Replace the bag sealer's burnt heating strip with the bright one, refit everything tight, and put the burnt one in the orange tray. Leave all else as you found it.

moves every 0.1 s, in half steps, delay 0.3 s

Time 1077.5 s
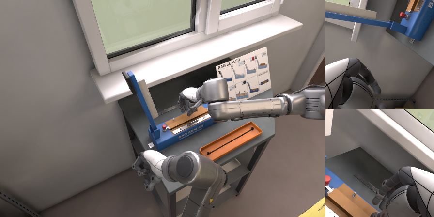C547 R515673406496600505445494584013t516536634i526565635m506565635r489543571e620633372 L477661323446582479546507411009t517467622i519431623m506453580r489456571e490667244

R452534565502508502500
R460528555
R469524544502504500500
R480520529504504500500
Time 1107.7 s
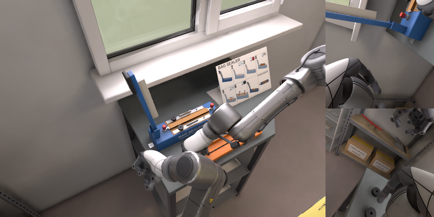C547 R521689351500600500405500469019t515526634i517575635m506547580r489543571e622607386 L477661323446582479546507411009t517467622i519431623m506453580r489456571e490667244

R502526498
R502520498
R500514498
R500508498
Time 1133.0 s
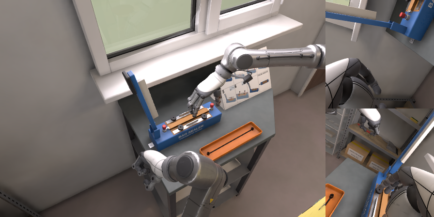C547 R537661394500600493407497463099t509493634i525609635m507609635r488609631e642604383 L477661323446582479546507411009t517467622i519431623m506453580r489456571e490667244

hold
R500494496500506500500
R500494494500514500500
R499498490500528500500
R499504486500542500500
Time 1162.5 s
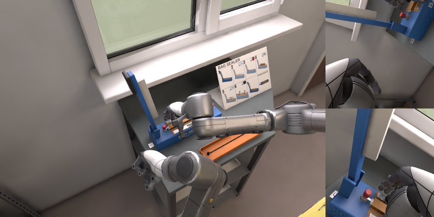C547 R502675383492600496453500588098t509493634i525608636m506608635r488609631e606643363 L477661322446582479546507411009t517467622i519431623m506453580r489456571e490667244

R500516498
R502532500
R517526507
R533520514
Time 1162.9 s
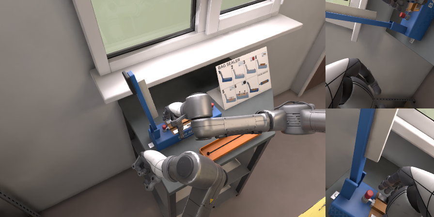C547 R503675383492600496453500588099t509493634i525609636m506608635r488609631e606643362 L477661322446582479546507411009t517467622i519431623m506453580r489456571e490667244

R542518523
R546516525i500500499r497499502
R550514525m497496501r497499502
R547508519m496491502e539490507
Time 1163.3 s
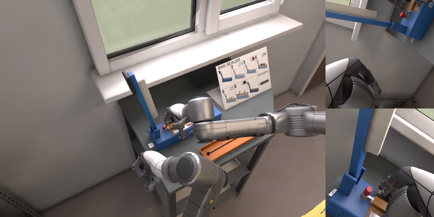C547 R506677385491600499452497588100t509493634i525609636m508611635r492610630e611644362 L477661322446582479546507411009t517467622i519431623m506453580r489456571e490667244

R528488506i497494502m497490502
R499470492i496489504m499497501r500500499
R454474471i498488503m499499500r501500499
R423490457i499496501m500501500
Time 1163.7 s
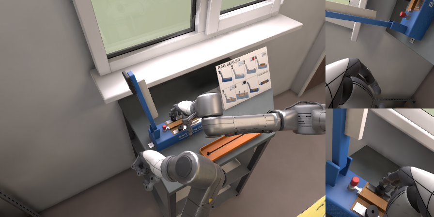C547 R514678390491600497452498588103t509493634i527617632m507609635r488609632e618642363 L477661323446582478546507411009t517467622i519431623m506453580r489456571e490667244

R437512466i500501500
R477526486e479506493
R514522503i501502500
R531516512
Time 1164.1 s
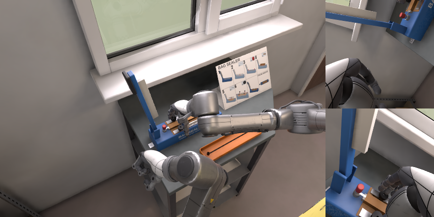C547 R504675384492600496453500588097t509494634i524606636m506608636r489609631e606643362 L477661322446582479546507411009t517467622i519431623m506453580r489456571e490667244

R537514519
R540510521r497497502
R527494512m497497500r497496502
R510480501m497493501
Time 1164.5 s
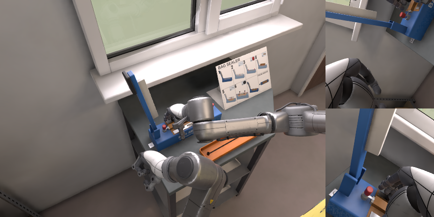C547 R506677385491600498452497588100t509493634i525609636m509611635r491612630e610643362 L477661322446582479546507411009t517467622i519431623m506453580r489456571e490667244

R479482483m496491501r499500500
R458492473m497493501r501501499e452498499
R467512480m499500500
R487524493
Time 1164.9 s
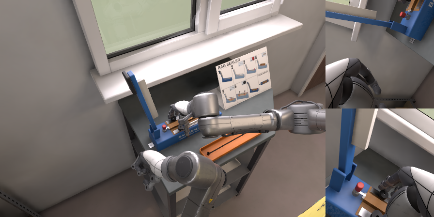C547 R508675387491600496452499588100t509493634i525609636m508610635r488608632e611643363 L477661323446582478546507411009t517467622i519431623m506453580r489456571e490667244

R512520505m501502500
R529516512r500501501
R539514519
R539512519
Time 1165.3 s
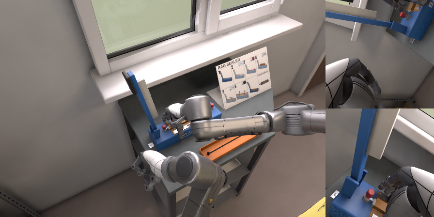C547 R503677384492600497453498588099t509494634i525609636m506608635r489609630e607643362 L477661322446582479546507411009t517467622i519431623m506453580r489456571e490667244

R529512514r497498501
R519510507m497494502
Ri500503499m496491502
Rm496489502r501500500
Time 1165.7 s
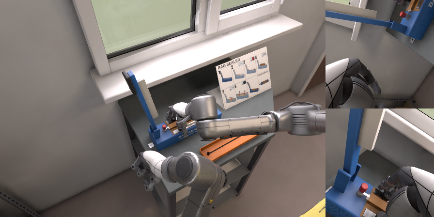C547 R508677387491600498452497587102t509493634i525609636m510615634r489610632e613643362 L477661322446582479546507411009t517467622i519431623m506453580r489456571e490667244

Rm495488503
R506502498i500497500m495487503
R504488496m495486503
R499478490i500498500m495485502
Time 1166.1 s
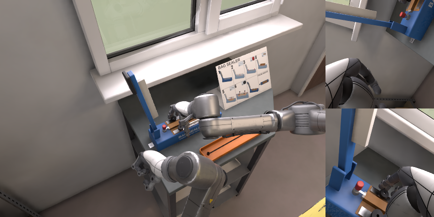C547 R509677387491600498452497588104t509494634i525612635m510615634r489609632e614643362 L477661322446582479546507411009t517467622i519431623m506453580r489456571e490667244

R499476482m496487501e489492509
R502476470m498489500
R505480456m501505499
R504488444m502508499
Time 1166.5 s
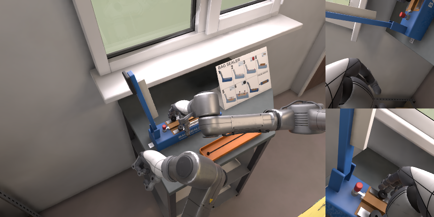C547 R509674386491600496452499588095t509494634i525608635m504601636r489609632e612642363 L477661323446582478546507411009t517467622i519431623m506453580r489456571e490667244

R502494446m502508499
R503500454m502504500
R501504464
R502506476
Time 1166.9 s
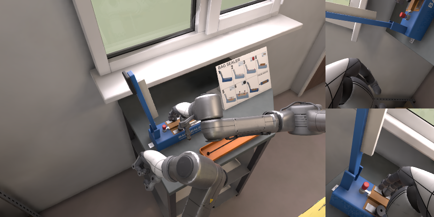C547 R509671377491600496453499588098t509493634i525609635m505606635r489609632e611645361 L477661322446582479546507411009t517467622i519431623m506453580r489456571e490667244

R501506486
R501506492
hold
hold
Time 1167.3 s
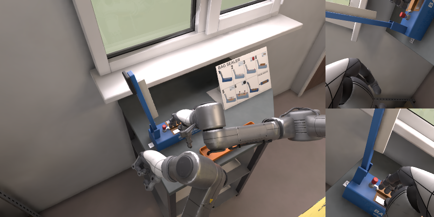C547 R510672371492600496453499588099t509493634i525609635m507609636r489609632e611647358 L477661322446582479546507411009t517467622i519431623m506453580r489456571e490667244

hold
R500520498e504500500
R502540500
R517532509
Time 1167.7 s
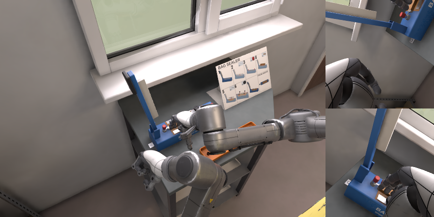C547 R510673370492600496453500588099t509493634i525609635m507609636r489609632e611647358 L477661323446582479546507411009t517467622i519431623m506453580r489456571e490667244

R533522516498500498500r499501500
R542518523
R544516525m499499500
R550514525m497495501r497497502
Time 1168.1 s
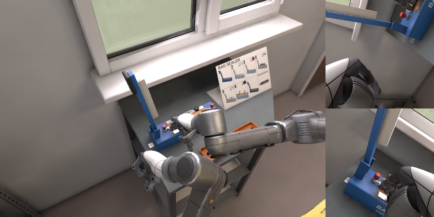C547 R512677371491600499452497588099t509493634i525609635m507610635r492611630e615647357 L477661322446582479546507411009t517467622i519431623m506453580r489456571e490667243

R547504517m494489502r499499501e541488507
R528486506i496493502m496490501
R497468492i495488504m499498500r501500499
R452474469i498488503
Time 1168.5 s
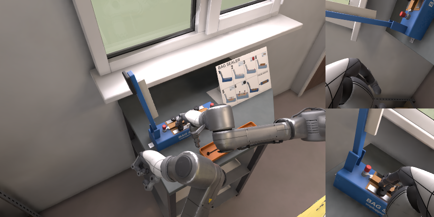C547 R520678377491600497452498588104t509494634i528618632m507609635r488609632e624646359 L477661323446582478546507411009t517467622i519431623m506453580r489456571e490667244

R423490455i500495501m501501500
R439516466i501501500e437510490
R479530487i501504500m500501500
R517524507m500501500
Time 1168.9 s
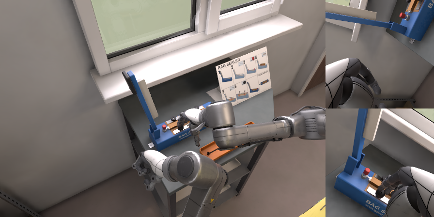C547 R513675372492600496453500588096t509494634i524605636m506607635r489609631e615647358 L477661322446581479546507411009t517467622i519431623m506453580r489456571e490667244

R535520516r500500501
R542518523
R546516525r497498502
R550516527r497499502
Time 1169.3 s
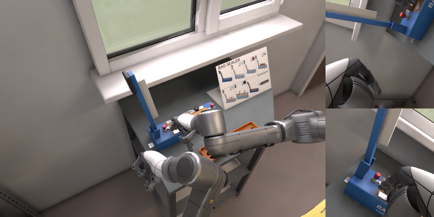C547 R512677371491600499452497588100t509493634i525609636m507609635r492610630e615647358 L477661322446582479546507411009t517467622i519431623m506453580r489456571e490667243

R548508521i500503499m496491502r498499501e543488507
R529488508m497490502r499500500e519488513
R501470492i496492502m499497501
R456474471i498492502m499500500
